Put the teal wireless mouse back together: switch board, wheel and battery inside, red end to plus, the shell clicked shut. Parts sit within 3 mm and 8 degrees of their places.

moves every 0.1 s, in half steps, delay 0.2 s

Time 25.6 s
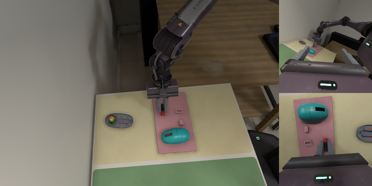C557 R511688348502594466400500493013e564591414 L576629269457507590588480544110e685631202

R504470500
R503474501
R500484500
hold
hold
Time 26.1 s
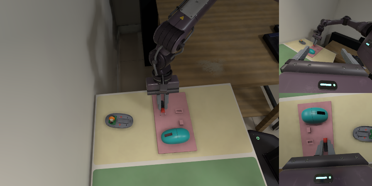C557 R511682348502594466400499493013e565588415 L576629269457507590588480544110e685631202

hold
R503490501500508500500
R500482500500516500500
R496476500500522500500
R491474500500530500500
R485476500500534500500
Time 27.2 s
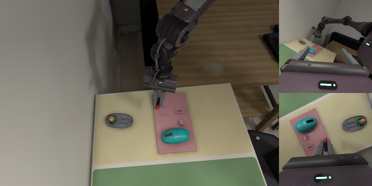C557 R505675348490594467405500531012e567588417 L576629269457507590588480544110e685631202

R469500499499536503500
R471500498501534502500
R471502500500534500500
R470502501500536500500
R469500499501536502500
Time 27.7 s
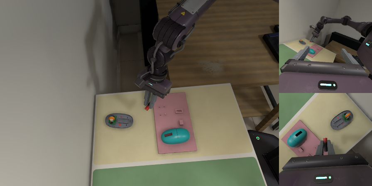C557 R497676347480594472419500558012e565589414 L576629269457507590588480544110e685631202

R471500498500536500500
R471500500500536500500
R470500501501536502500
R471502500500536500500
R471502500500536500500
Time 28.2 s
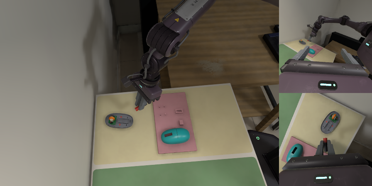C557 R488676347472594481446500584012e561590408 L576629269457507590588480544110e685631202

R471500500501536502500
R473500499500534500500
R471500500500536500500
R471500500500536500500
R474502501501534502500
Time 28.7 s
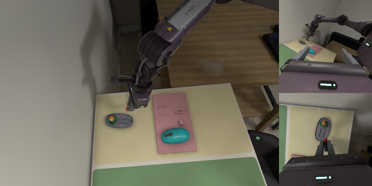C557 R479677347467594492478500598012e556592400 L576629269457507590588480544110e685631202

R477502502501530502500
R483500501500522500500
R492498502500514500500
R498498501
R501498502500502500500
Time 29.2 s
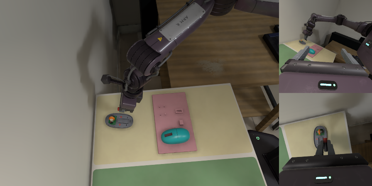C557 R472678347466594502507500600012e552594389 L576629269457507590588480544110e685631202

hold
hold
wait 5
R500510487
R499522474
R497526470
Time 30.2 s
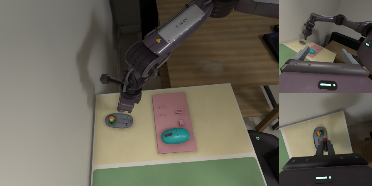C557 R471678347466594504511500599012e552594388 L576629269457507590588480544110e685631202

R498526477e495512469
R501524488e496510478
R501520497
R503518501
R503514501
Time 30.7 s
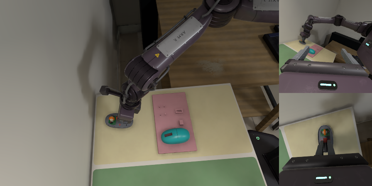C557 R470685340466594504511500599012e550597381 L576629269457507590588480544110e685631202

R501510502
R501510502
R502514504
R501516502
R501516502500500500500
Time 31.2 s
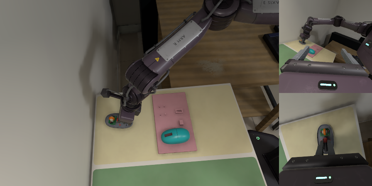C557 R470688340466594504511500599012e550599380 L576629269457507590588480544110e685631202

hold
hold
R503502503
R503498503500500500514
R503496503500500500509
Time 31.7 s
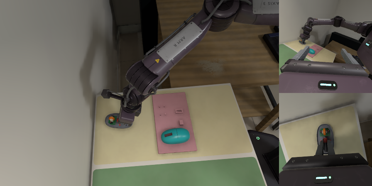C557 R470689340466594504511500599012e550600380 L576629269457507590588480544110e685631202

hold
hold
R503494501
R501478502
R506460499499498503540
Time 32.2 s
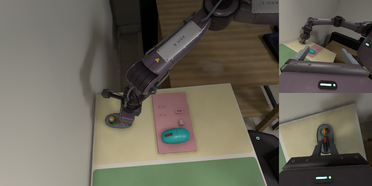C557 R470689340466594504511500599026e550599381 L576629269457507590588480544110e685631202

R525446493500494509540
R551446486501492511540
R575466477501492511540
R590490470499492512540
R595502467500490513527e511494533
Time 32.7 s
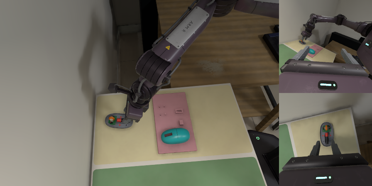C557 R478678338460592502506500600043e552594389 L576629269457507590588480544110e685631202

R598504468501490513500
R600502468501492511500
R598502468501492511500
R591502469501492511500
R584504472500492509500
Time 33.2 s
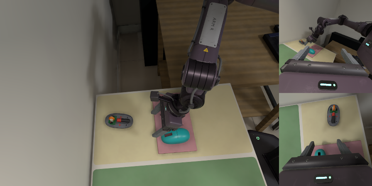C557 R504678328449586498498500600077e555592397 L576629269457507590588480544110e685631202

R562502481499494507500
R536500488500496504500
R520500495
R511500499
hold
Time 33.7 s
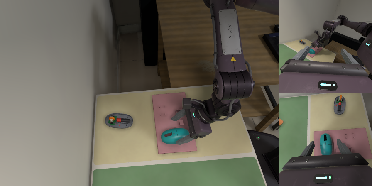C557 R521678322443582495492500600077e554593394 L576629269457507590588480544110e685631202

hold
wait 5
R496512502501500502490e500502496
R493524503e498508495
R493528503e499514498
R493524503498498501500e500512504
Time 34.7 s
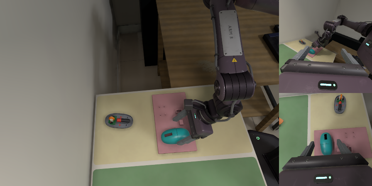C557 R521679322443582496492500600077e553593393 L576629269457507590588480544110e685631202

R497520503
R501516502
R503514501500500500500
R503514501
R501508502
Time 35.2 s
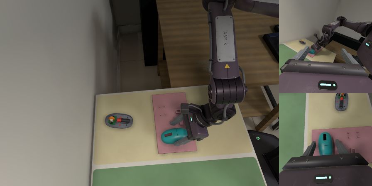C557 R519686322442582495491500600067e553596394 L576629269457507590588480544110e685631202

hold
hold
R503498501500500500460
R503498501500500500460
R501498502500500500460
hold
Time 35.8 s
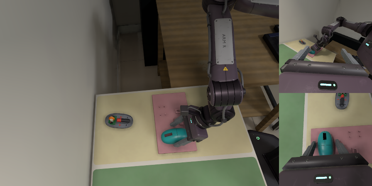C557 R519688323443582495491500600067e553597393 L576629269457507590588480544110e685631202

R501498502500500500460
R501498502500500500490
R501496502498500501490
R503484501498500501490
R503474501
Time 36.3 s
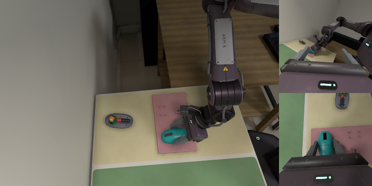C557 R519688322443582495491500600052e553597393 L576629269457507590588480544110e685631202

R501472502
R501474502
R503484501
R503494501
hold
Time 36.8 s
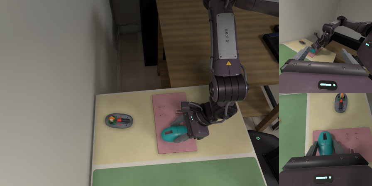C557 R519683322443582495491500600052e554595395 L576629269457507590588480544110e685631202

hold
R497482503500502500500
R490466502500504500500
R463466501500506500500
R432474500503508501500
R412490501502508499500e493494479
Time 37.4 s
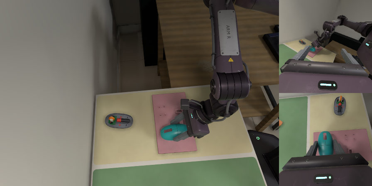C557 R519679323443582495492500600052e554593395 L576629269457507590588480544110e685631202

R405500499500508500500e494498478
R403504500498508501500e493506475
R404504502498510501500e492512468
R404504502499510503500e490512458
R406504501501508502500e491514451
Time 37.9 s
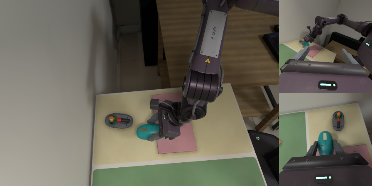C557 R495676322443582501500499600052e552592389 L576629269456507590588480544110e685631202

R410504501500508500500e490516445
R421504501500508500500e493516442
R441500501
R463500501499502503500
R484500503499502503500
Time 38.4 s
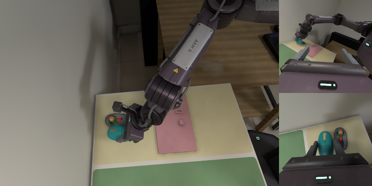C557 R469677322443582506509499600052e550595376 L576629269456507590588480544110e685631202

hold
hold
hold
hold
hold
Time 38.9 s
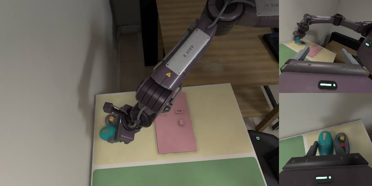C557 R464678322443582506510500599052e549597372 L576629269457507590588480544110e685631202

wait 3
R504500522
R505502544
R507504563
R508506571499502498500
R509510562
R508514547
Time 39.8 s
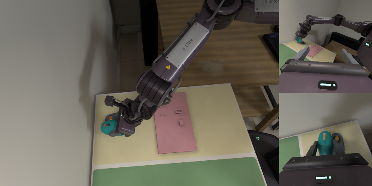C557 R465678328443582506510499599052e550596380 L576629269457507590588480544110e685631202

R504522529
R503526512
R502526504
R503522501
R503514501
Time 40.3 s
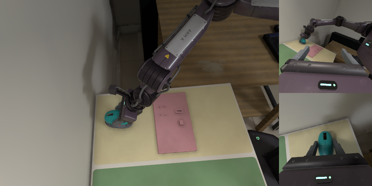C557 R466684341443582507511500599052e552598388 L576629269457507590588480544110e685631202

hold
hold
hold
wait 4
R503502501
R502504499
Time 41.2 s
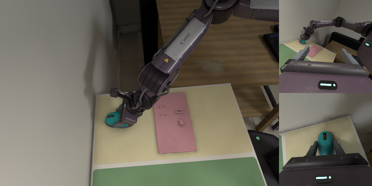C557 R466687341443582507511500599052e552599388 L576629269457507590588480544110e685631202

R502506499498500501500
R503508501
R502510504
R501510502
R503512501
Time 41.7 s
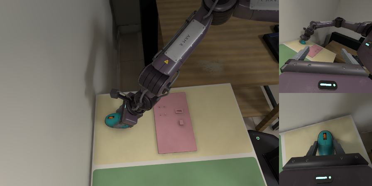C557 R466689340443582506511500599052e552600387 L576629269457507590588480544110e685631202

R503514501
hold
R503514503
hold
hold
R503508503
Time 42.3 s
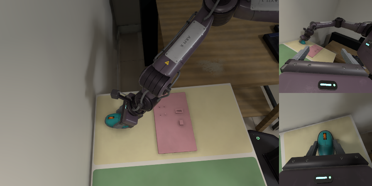C557 R466689340442581507512500599052e551601387 L576629269457507590588480544110e685631202

R503500503
R503494503
R503490503
R503488501
R503492501
hold
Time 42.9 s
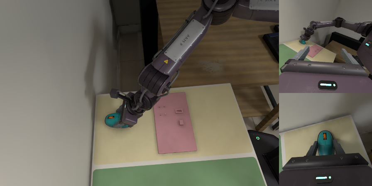C557 R466688341443582506511500599052e552600388 L576629269457507590588480544110e685631202

hold
R501502502
R501504502
R503506501
R503504501500500500528
hold
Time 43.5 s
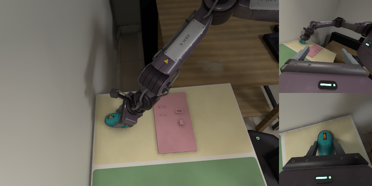C557 R466689341443582506511500599052e552600388 L576629269457507590588480544110e685631202

hold
hold
hold
hold
hold
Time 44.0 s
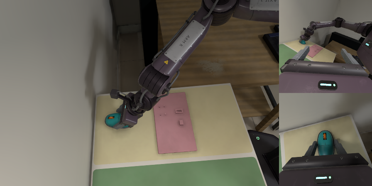C557 R466689341443582506511500599059e552601387 L576629269457507590588480544110e685631202

hold
R501496502
R501484502e496486495
R503466501e499478498
R505446502
R510434502
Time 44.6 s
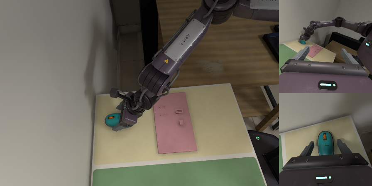C557 R466688341443582506511500599080e551599387 L576629269457507590588480544110e685631202

R523428507
R536428508
R543436511
R544446510
R535462510
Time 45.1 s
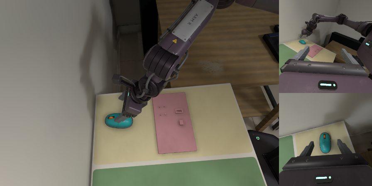C557 R472669341443582506511501599080e554591394 L576629269457507590588480544110e685631202

R523474507
R512488503
hold
hold
hold
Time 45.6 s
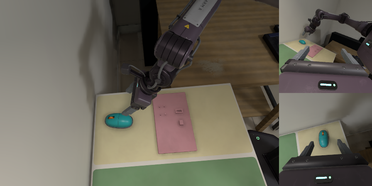C557 R478661343443582506511501599080e557587400 L576629269457507590588480544110e685631202

hold
hold
hold
hold
hold
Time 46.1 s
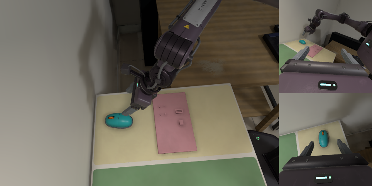C557 R478661343443582506511500599080e557587400 L576629269457507590588480544110e685631202

hold
hold
hold
hold
hold
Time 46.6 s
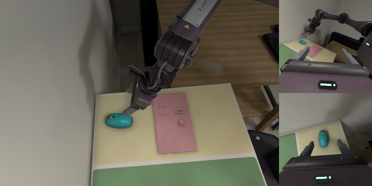C557 R478661343443582506511500599080e557587400 L576629269457507590588480544110e685631202

done
